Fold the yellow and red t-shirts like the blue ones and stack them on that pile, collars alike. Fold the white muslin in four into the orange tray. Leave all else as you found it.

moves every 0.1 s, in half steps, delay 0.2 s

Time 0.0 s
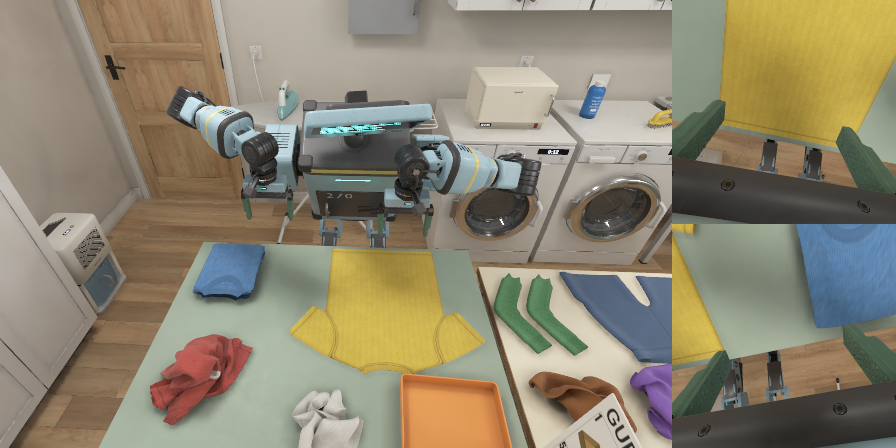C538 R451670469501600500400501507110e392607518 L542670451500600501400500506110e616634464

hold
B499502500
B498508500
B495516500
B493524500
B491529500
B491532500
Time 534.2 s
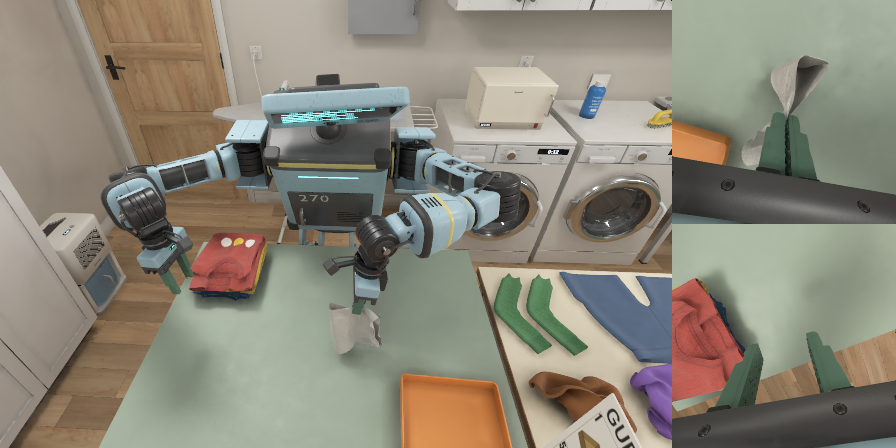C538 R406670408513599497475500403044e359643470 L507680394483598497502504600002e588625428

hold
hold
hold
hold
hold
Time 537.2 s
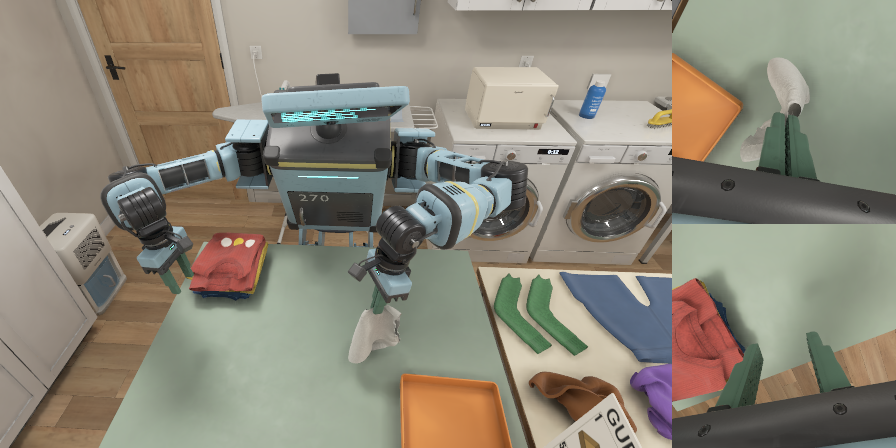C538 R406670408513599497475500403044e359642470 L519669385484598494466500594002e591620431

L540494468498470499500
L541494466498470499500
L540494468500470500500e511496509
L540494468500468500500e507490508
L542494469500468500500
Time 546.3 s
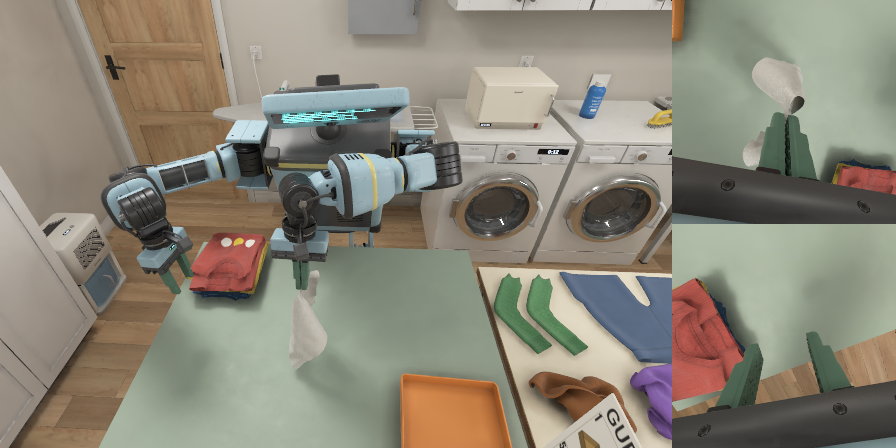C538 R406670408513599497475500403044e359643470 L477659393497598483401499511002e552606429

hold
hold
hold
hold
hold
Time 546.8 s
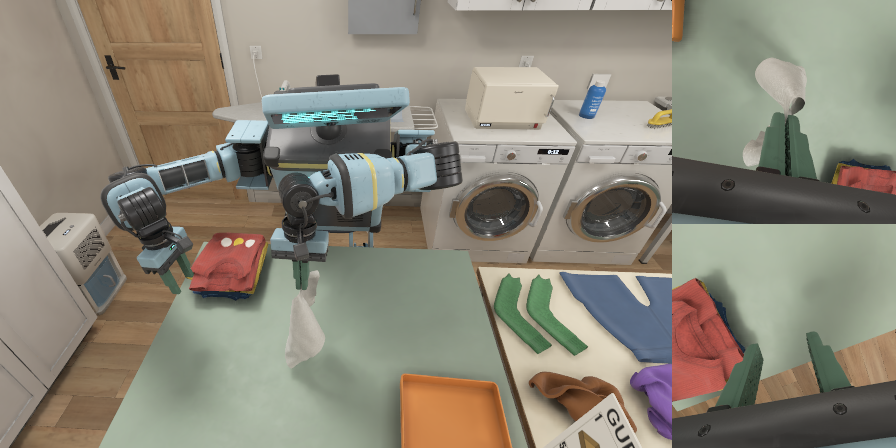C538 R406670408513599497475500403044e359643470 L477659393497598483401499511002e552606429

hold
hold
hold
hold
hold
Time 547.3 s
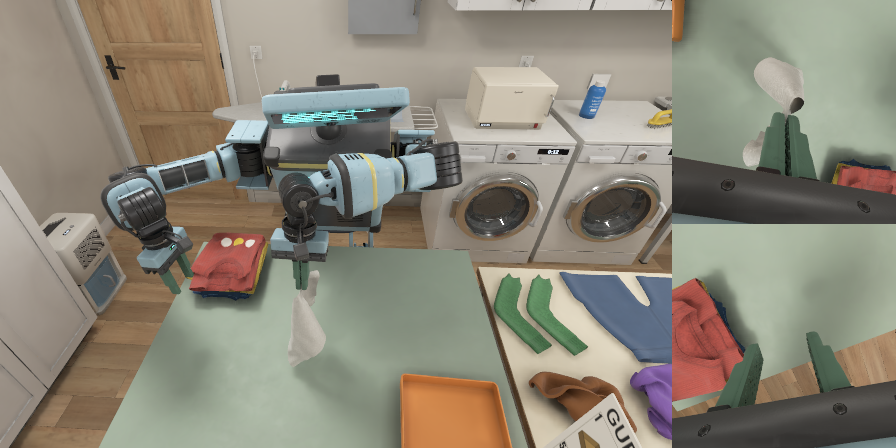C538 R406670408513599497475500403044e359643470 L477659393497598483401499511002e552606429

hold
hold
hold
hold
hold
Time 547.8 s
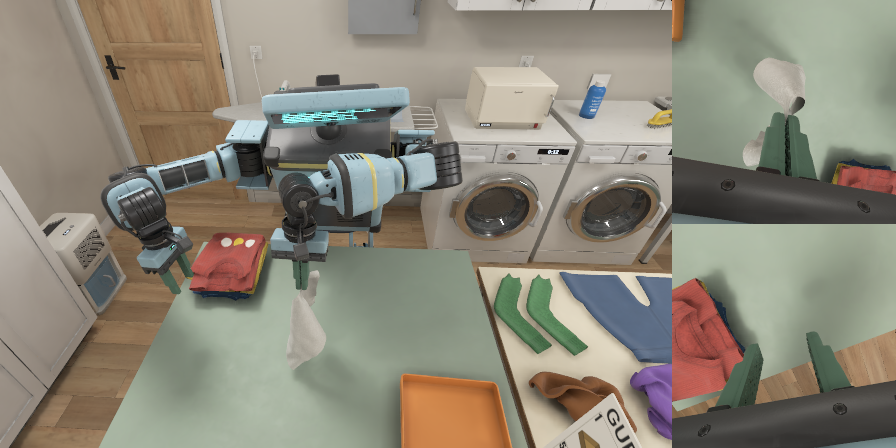C538 R406670408513599497475500403044e359643470 L477659393497598483401499511002e552606429

R520498500496508489500 L507496498500492500500
R540494501492516478497 L512492494500486500500
R546494503491518473500 L515490494500484500500
R547494501491518473500e490506520 L514492495500484500500
R551494499490518474500e491504518 L514490495500482500500
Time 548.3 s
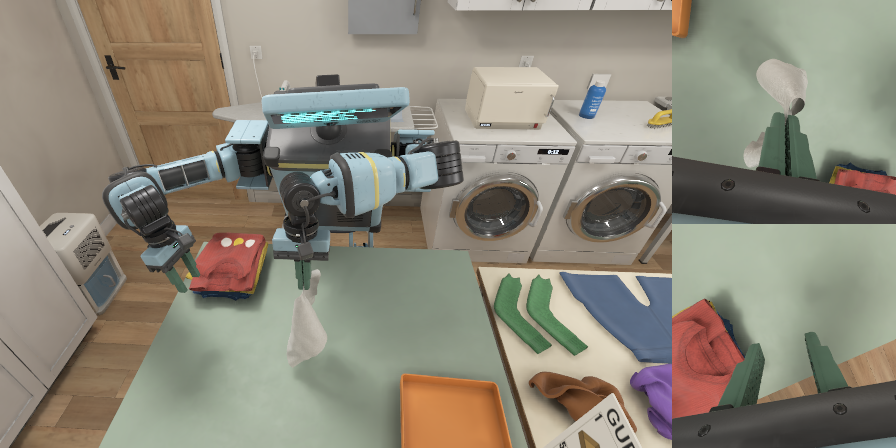C538 R411670408523597492468499405041e358644471 L479658393499598483400499505002e552605430

R556492500487516477500e492504517 L515490494500480500500
R558494500486516476500 L516490492500480500500
R558494500486518476497 L516490492500480500500
R558494500487518477500 L515490494500480500500
R557492498487516477500 L516488495500480500500
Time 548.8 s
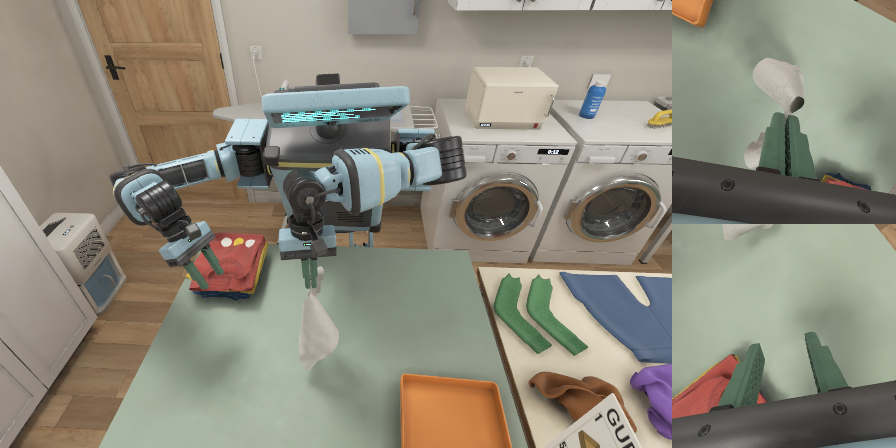C538 R426668408541588476453499412041e356645476 L483655391502599483401500488002e554603430

R557492498487516477500 L518490493500480500500
R558494500487516477500 L515490494500480500500e501486508
R560494498485514481500 L512492494500482500500e499488507
R558496497485514483500 L512492494498486499500
R558496497487514485500e509506482 L512496494500486500500
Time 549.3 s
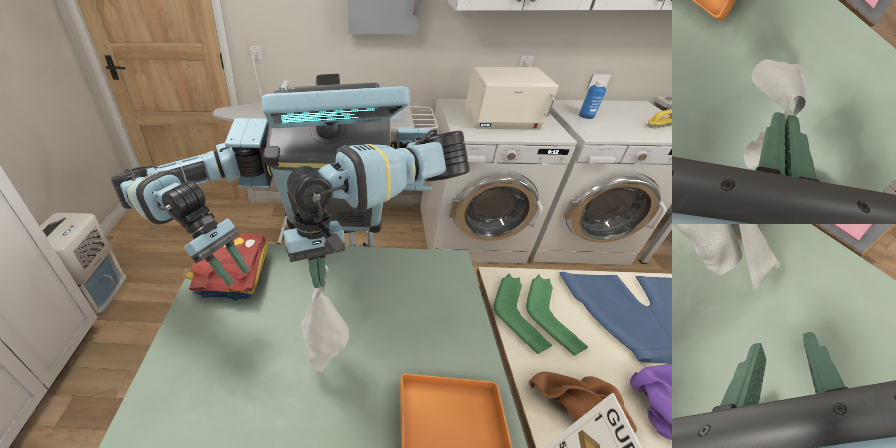C538 R441667408553574459439500421038e355648477 L487652389505599484405499469002e555601432

R560496498487514485497e514506475 L512494494500486500500
R558494497487512485500 L512494494500486500500
R557496498487512485500 L511494496500486500500
R554498496488510486500 L508496496500490500500
R549500492490508490500 L508498496500494500500
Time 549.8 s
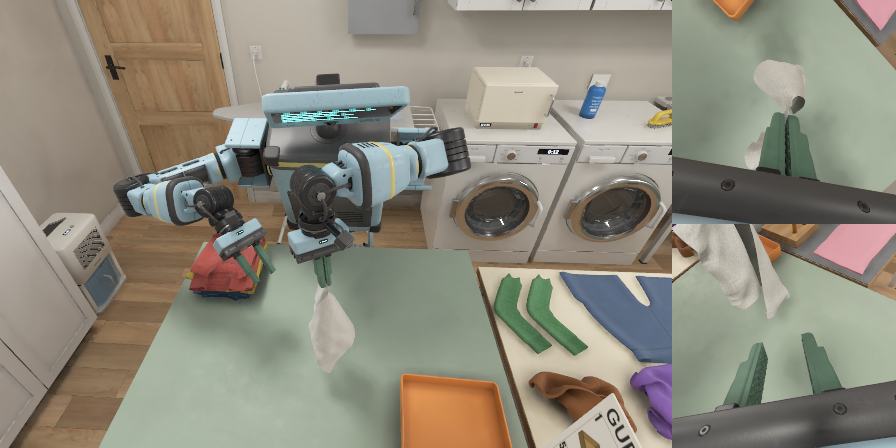C538 R457666407556560444429500429035e358651472 L490651388507598484410500457002e555600432

R546502490491508493500 L505500496500496500500
R543502490492508494500 L504500498500496500500
R526502495495504496500
L501498498
R500500500498500499500 L500498500
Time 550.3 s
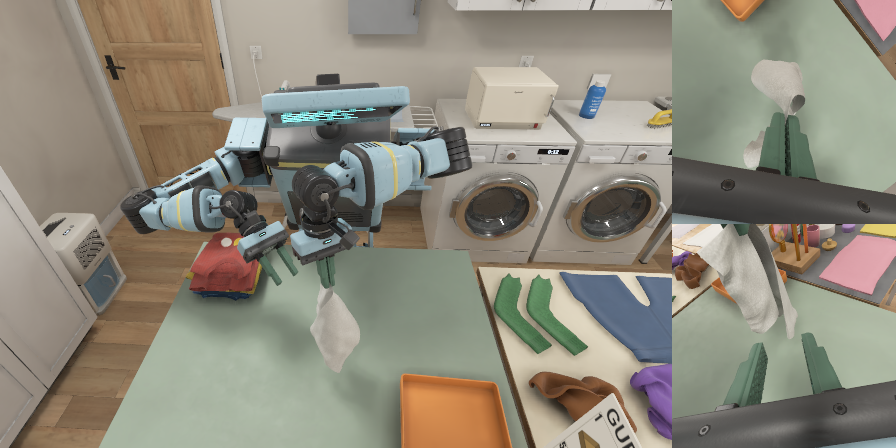C538 R469666405556551434424500435035e366658462 L492651387508598485412500452002e556600432

hold
hold
hold
hold
hold
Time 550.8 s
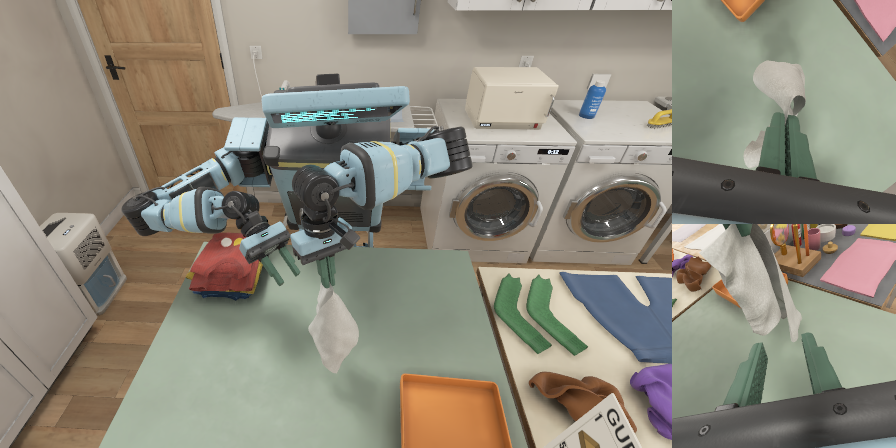C538 R470666405556550434424500435035e367659461 L492650387508598485412500452002e556600432

hold
hold
hold
hold
hold
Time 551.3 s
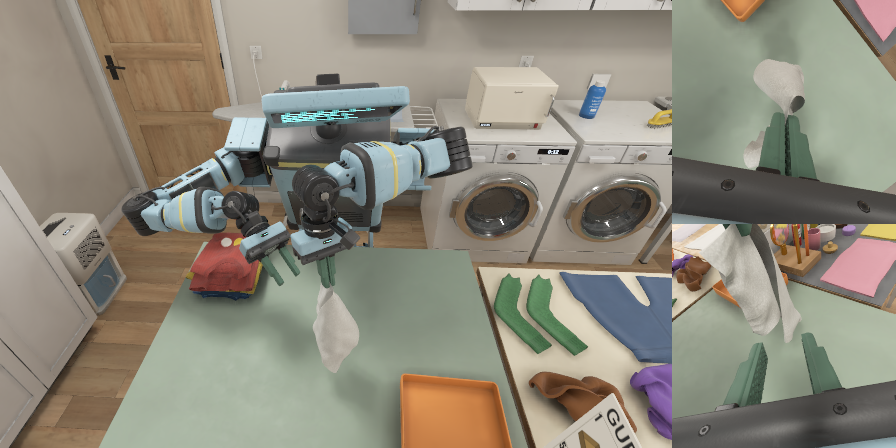C538 R470666405556550434424500435035e367659461 L492650387508598485412500453002e556600432

hold
hold
hold
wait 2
R510502480500500500496e511494486 L500486500
R522502462 L500470500
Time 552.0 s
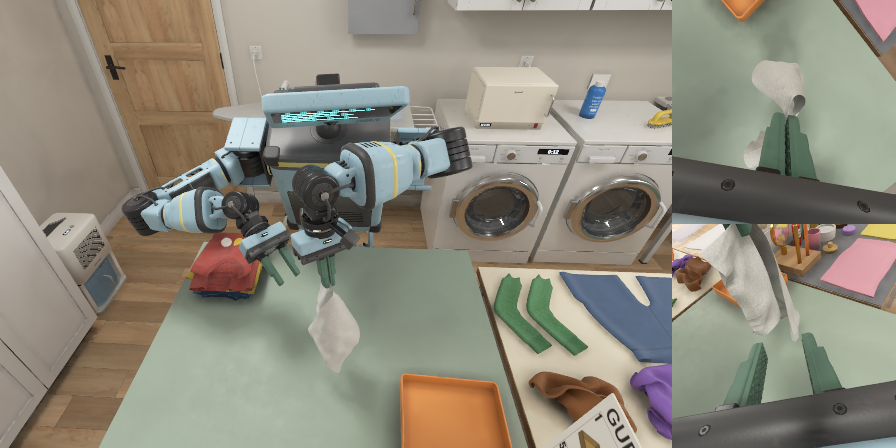C538 R470666405556550434424500435035e367659461 L492650387508598485412500453002e556600432

R526510460 L500458500
R526518467 L500454500500498500500
R523522470 L500460500
R525524471 L500470500
R525524471 L500482500
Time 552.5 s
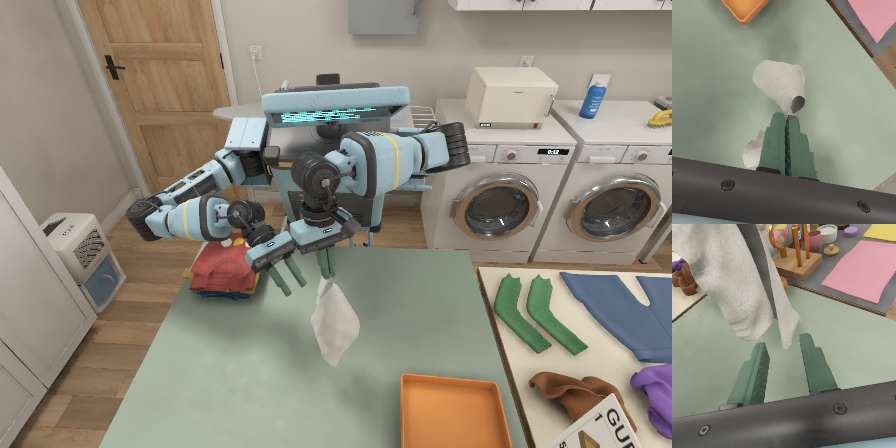C538 R475668397556550434424500435031e372660455 L492642387508599485412500452002e554598434

R525522471 L500492500
R522522472
R521520476
R517516481
R513512483
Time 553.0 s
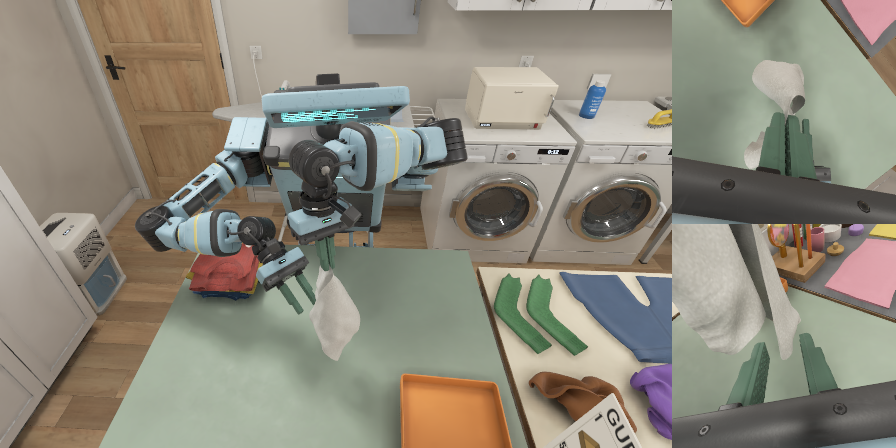C538 R481674390556550434424500435031e379664450 L492638387508598485412500452002e553596435

R507506491
R502502497
hold
hold
hold
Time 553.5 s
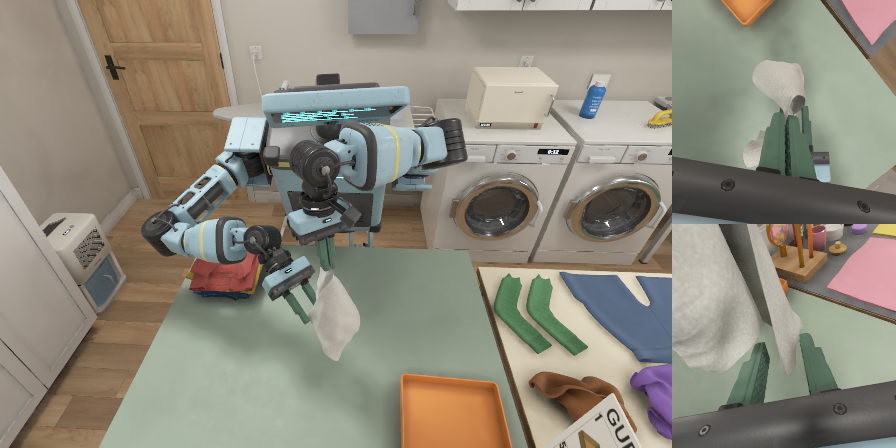C538 R485677386556550434424500435031e383666448 L492638387508598485412500452002e553596435

hold
hold
R500500500502500501484
hold
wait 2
R500500500500500500492
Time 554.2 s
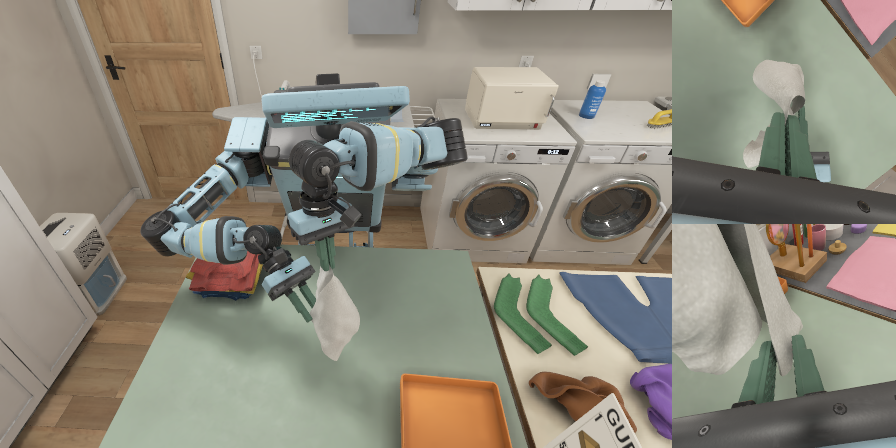C538 R485677386556550434424500435015e383666448 L492638387508598485412500452002e553596435

R500500500500500500492
R500500500500500500495
hold
hold
hold
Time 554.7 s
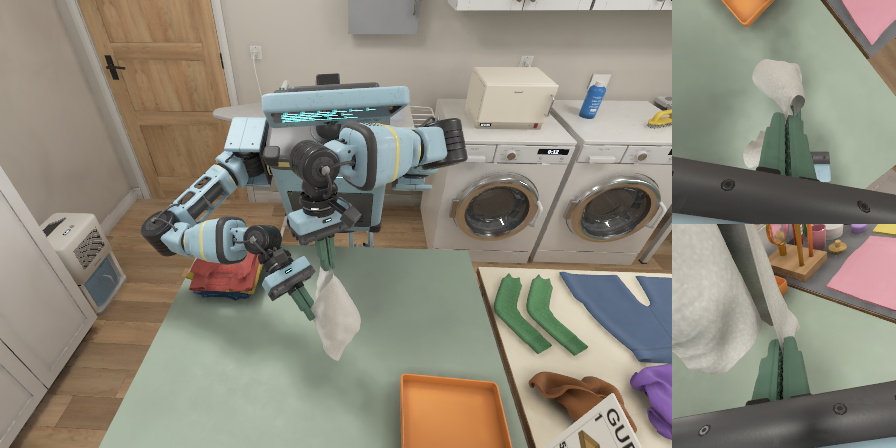C538 R485677386556550434424500435002e383666448 L492638387508598485412500452002e553596435

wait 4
L500500500500514500500
R499500502502498501500 L503502500500528500500e511500499
R496500502503496502500 L506502499500534500500
R493500502503494502500 L507502501500534500500
R492500501505492504500 L509504502500534500500
R489502501508492506500 L510506500500534500500
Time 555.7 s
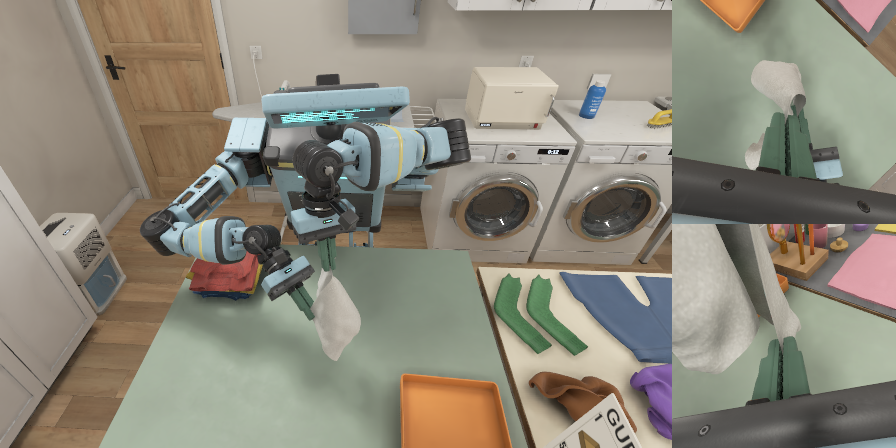C538 R484677386557552436425500434002e382665448 L493638387505598483406500467002e556597435

R488502503508490509500 L513506500500534500500
R488500503508488509500 L514508501498534499500e527504498
R486498505508488509500 L516510502498532499500e528504499
R485498506510486510500 L517512501500532500500e530508498
R484500505510484513500 L518514499500534500500
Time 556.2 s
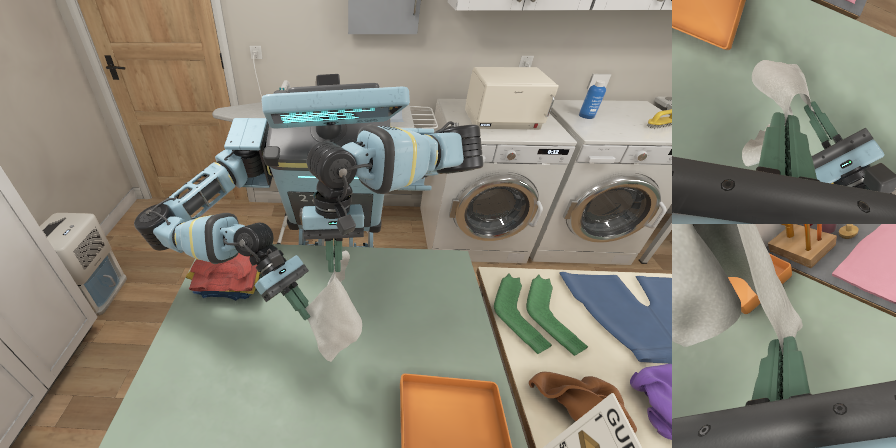C538 R481677387559559444431500427002e380660448 L496640387500598482400500498002e563599434

R485498503510484513500 L517514501500534500500
R485496503512484514500 L519516502500534500500
R484496505511484516500 L519518502500534500500
R484494505511482516500 L519520502500534500500
R484494505511482516500 L519520502500534500500
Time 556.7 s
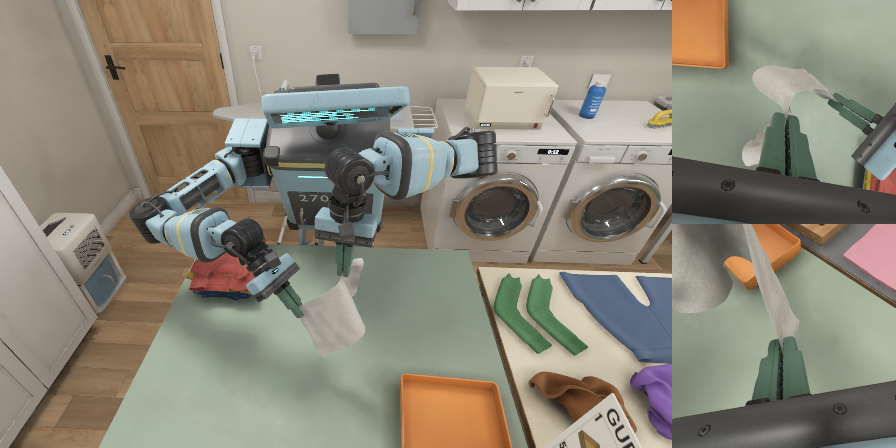C538 R477676388558570458442500419002e379653448 L500643388494598482404500529002e572602433

R485490506509482515500 L519522502500534500500
R485490506508482516500 L517524501500534500500
R486490505509482517500 L516526502500532500500e526516500
R488490506508482519500 L516526502500532500500
R491488505507482518500 L513524503500534500500
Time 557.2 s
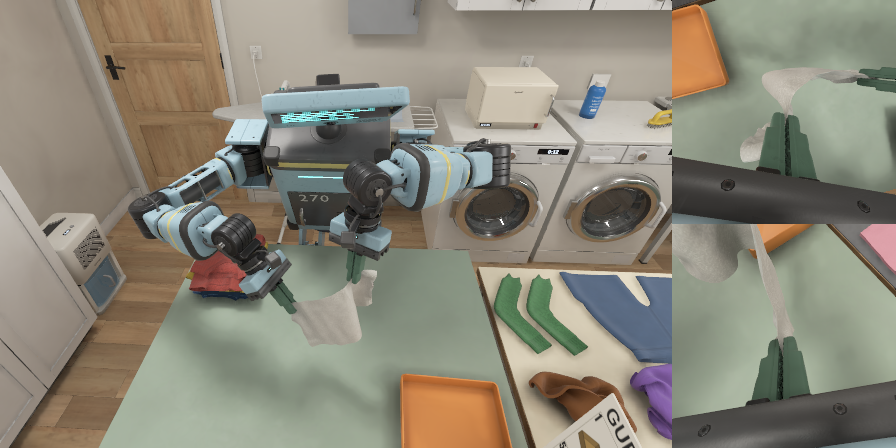C538 R473674390553581474456500410002e381648445 L505649388488598485419499558002e580608432

R491488505507482518500 L512526501500534500500
R490486503505484516500 L512526501500534500500
R492488504505484516500 L510526503500534500500
R494488505505484516500e519476489 L509524502499534502500
R496488505503486515500e520474490 L507522501499532502500e514518501
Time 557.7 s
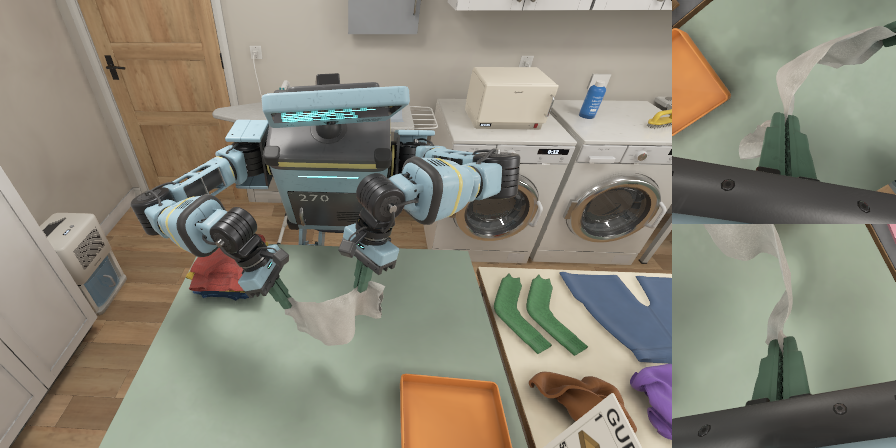C538 R470671391542590487472500404002e387642442 L509656389484598489440499580002e585614431

R498488503503488512500e519478492 L506520502500532500500e507510501
R498488503501488511500 L503518502500534500500
R498492503501488511500 L503520502500534500500
R499490502503490510500 L503516502500534500500
R500492503501492508500 L502514501500534500500
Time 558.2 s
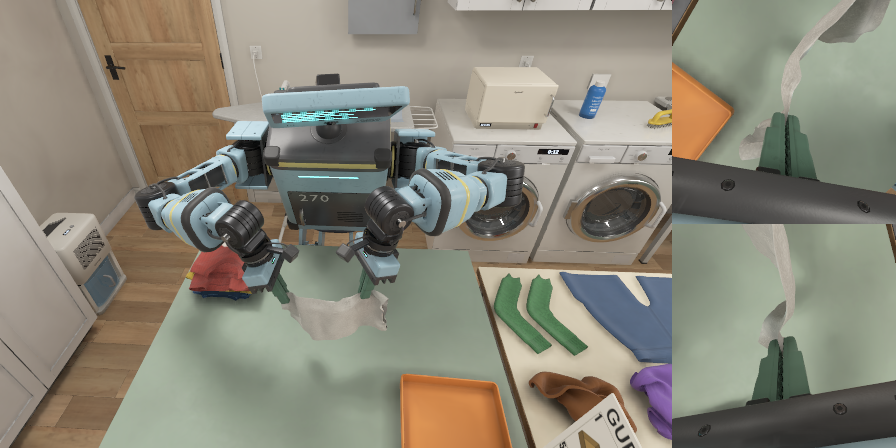C538 R469667392531595495485500401002e392636439 L511662389480598494468500595002e588619431

R499494502499494507500 L500510500500534500500
R500496500501496506500 L500508500500532500500
L502504501500530500500
R500500500500498500500 L502502501500520500500
hold
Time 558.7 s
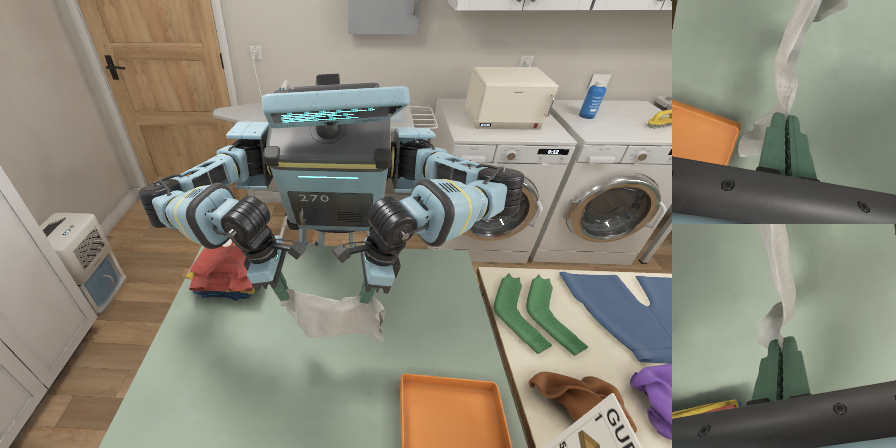C538 R468665393524597498491500400002e395634438 L511665389479598500499500600002e588623429

hold
hold
hold
hold
R492520481496500505500 L497520480495500496500
R483540464493500509500 L495540461491500495500e485512491
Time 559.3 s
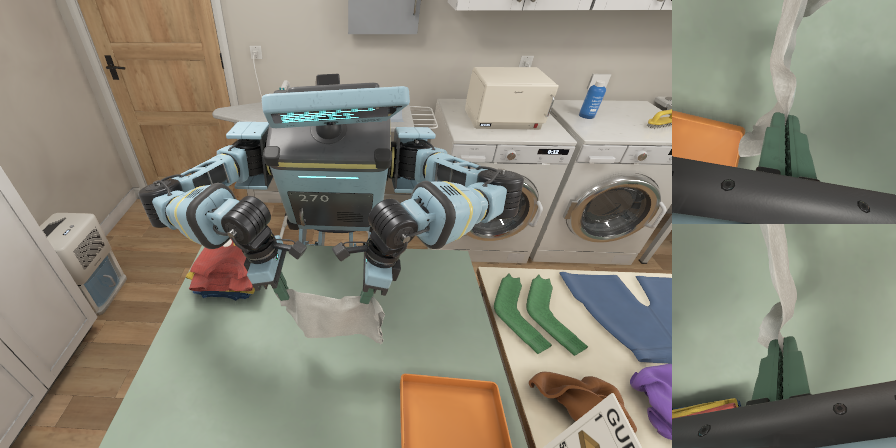C538 R468665393524597498492500400002e395634438 L511665390479598502508500600002e588624429

R479556456491500511500 L491556453488500499500e486516489
R477560457487500510500 L491560455487500500500
R482562468486500512500 L494562468486500502500
R488556483484500511500 L495556481483502502500
R498552503487500507500e488514506 L498552503484502501500
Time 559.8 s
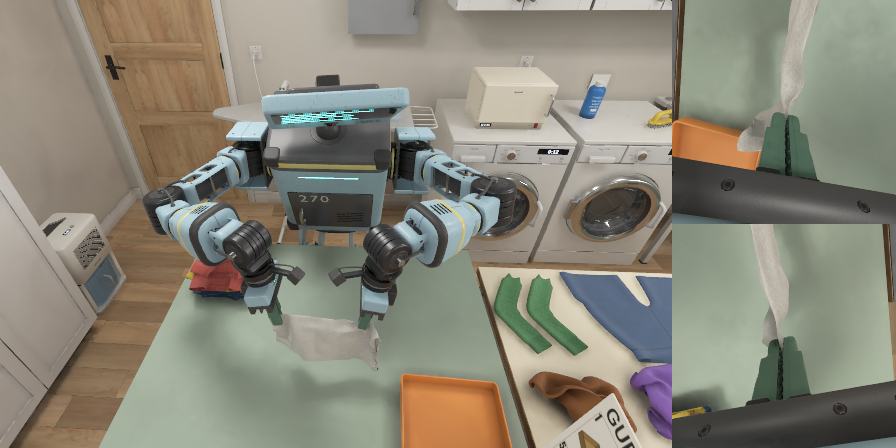C538 R464678383517598490492491401002e396638437 L510678380481598493507508599002e585628427

R501546521487502507500 L501546521486500502500
R503538535485502506500 L503540535486500502500
R504540544486500505500 L503540545488500503500
R505536549486500505500 L502536550486500502500
R505534552488500506500 L502536552487500500500e529506512
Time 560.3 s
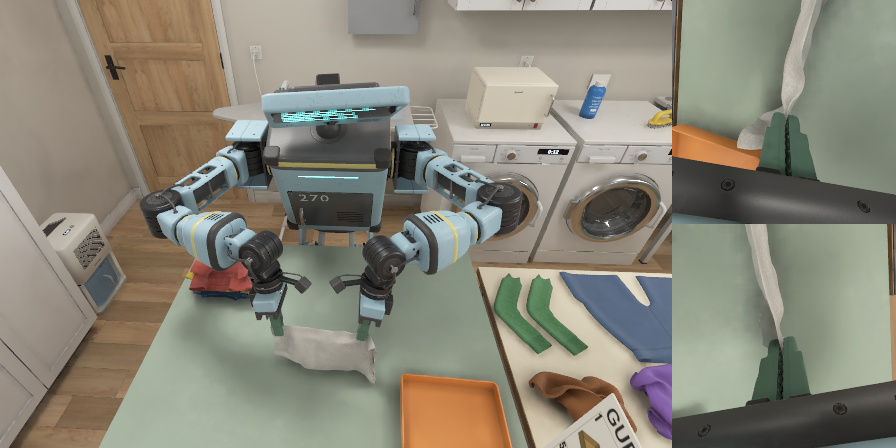C538 R463691387509597477492477403002e393642438 L510691384479596480508522597002e590633428

R507538553488502506500 L504538554487500500500e523506510
R507542553488502506500 L504540554486500502500e521514509
R505542552486502505500 L505542552488500503500e517520508
R505542549486500505500 L505542549489502501500
R505542546488500503500 L503542545487502500500
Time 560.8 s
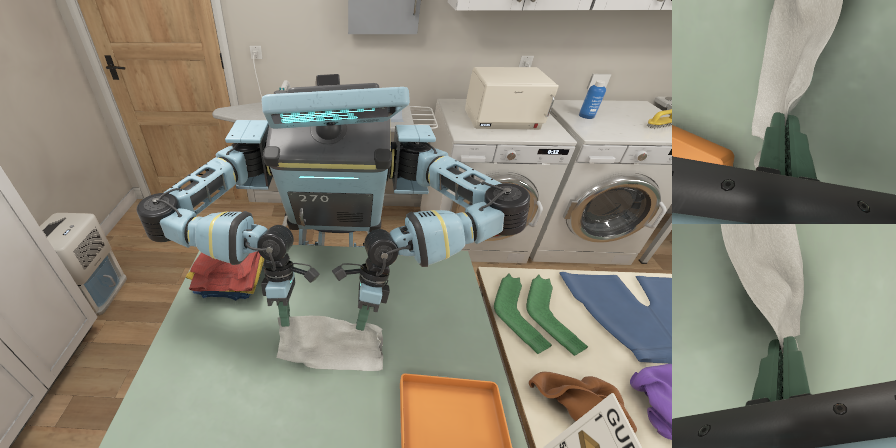C538 R464701401504594465493465406002e388647441 L510701398478592468507535594002e597636431

R504542544488500503500 L504544544486500502500
R505536536486500502500 L505536536486500502500
R504532531486500502500e507518498 L504532531487500500500
R500524526489500501500 L502524524487500500500
R501518521492500501500 L500518520489500501500
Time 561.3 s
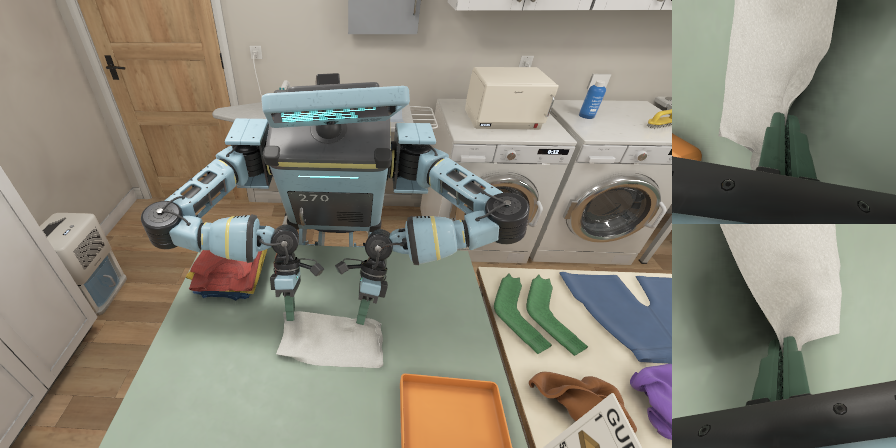C538 R465712413502588453493453412002e388654442 L512712409477587457507546589002e599644432

R501510511494500501500 L500508510
hold
hold
R500504500498500499500 L500504503498500499500
R500506503497500500510 L501508506496500499510
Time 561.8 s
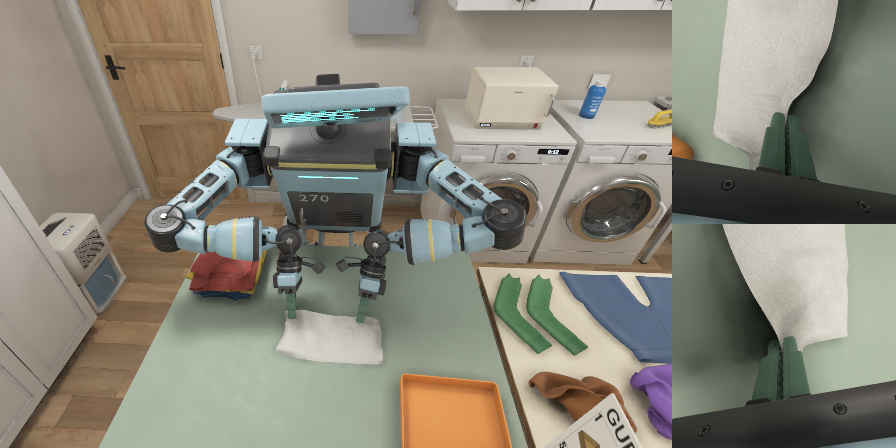C538 R465715416501585448494448415002e389656441 L512715412477584451507551586002e599649432

R499504504497500500508 L501506506497500500508
R502500504497500500514 L500500503499500502513
R501496506500500500500 L500496503
R501494508502500501509 L499494507500500500508
R502490514503500500500 L501488516501500498500e495486496
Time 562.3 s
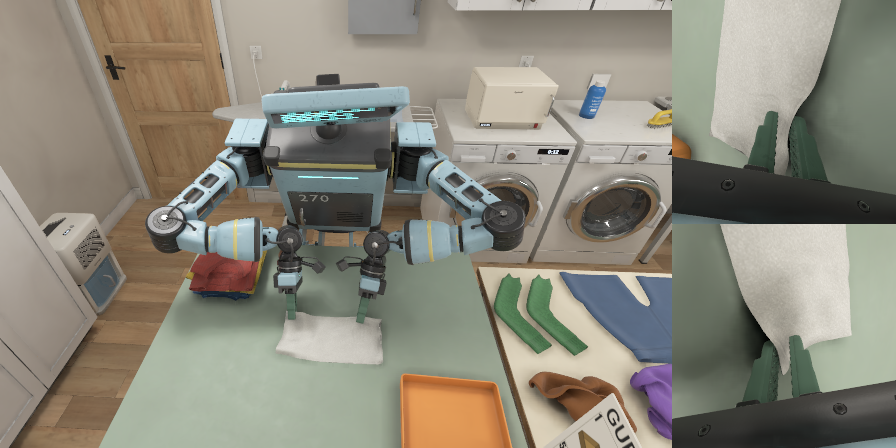C538 R465716417501584446494447416019e389657441 L512716413477583450507553585020e599650432

R503484522504500498500 L502482524506500499500
R502472527510500497500 L503474525511500499500
R502462524516500499500 L503464522516500499500
R501454516523500500500 L502454517521500499500
R501450508524500498503 L500450510525500497503
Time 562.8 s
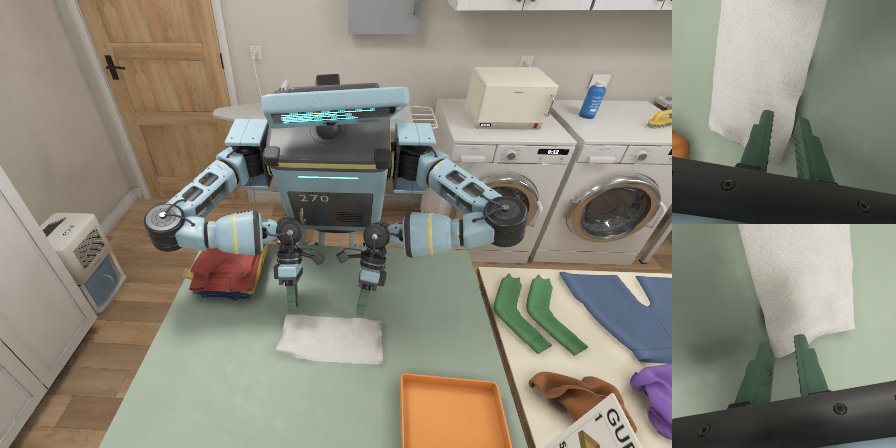C538 R466711422502587451493452413022e389656441 L512711418477586455507548587022e599646432

R502466504517500498500 L499466504517500498500
hold
R500500500
hold
hold
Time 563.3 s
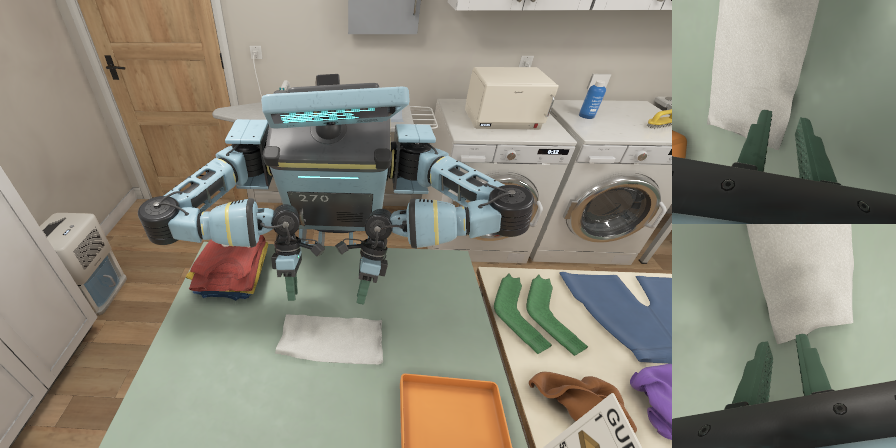C538 R466703424503593464493464407025e388649441 L512703420478592467508536593025e600639433

hold
R492478497507500498500 L495490496506490499500
R483458492512502497503 L492480494510480497503
R479448491515502497500 L488476493511476499500
R479450491515502497503e479466514 L486478495511474499504
R473456489512502497500 L482484491510472500500
R464462487510504497500 L475490490510472503500e464490485
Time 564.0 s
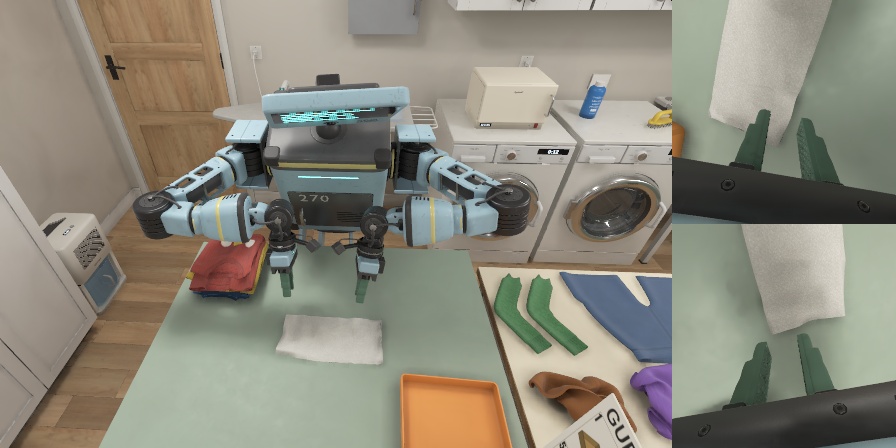C538 R463696423504596471492471405028e385645443 L511700419483594470497530595028e597637431

R457468487510504497500 L470494490512470504500e464492485
R457468487508504496503 L470492490511470506503
R458468485508504496500 L470494490509470505500
R460468487507504498500 L470494490509470505500
R459470488508504499500 L470494490510470503500
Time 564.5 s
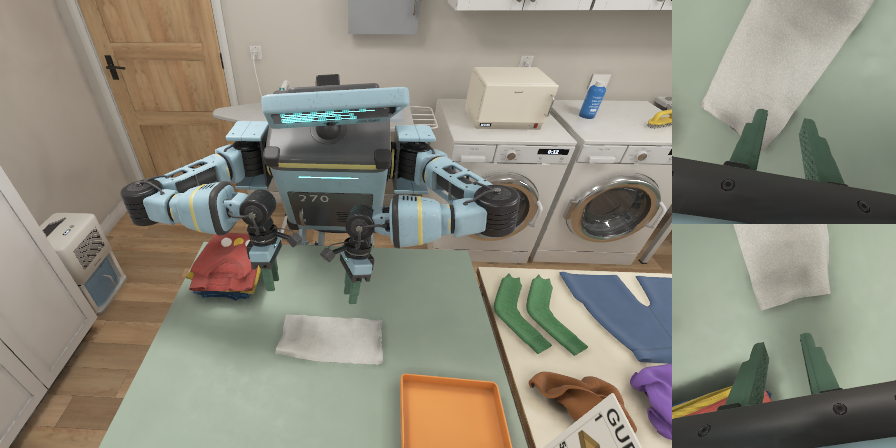C538 R454685420506598481488481402033e377640449 L504697417488596475470520593033e588634427

R460468487508504499503 L470494490512470504503
R458468485507504498500 L470492490511470506500
R457470487508504496500 L470494490509470505500
R451478488507504498500 L465500490506468502500
R444488487505504496505 L459506488504464501505e447500490
